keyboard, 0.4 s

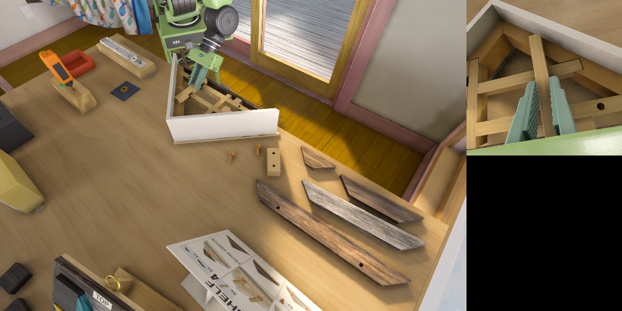R -173 602 699, -46 71 -53, -75 0 66, 17. Base. Camera 703, -4 83 56, 100 5 0

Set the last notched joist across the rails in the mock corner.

> f10 x9
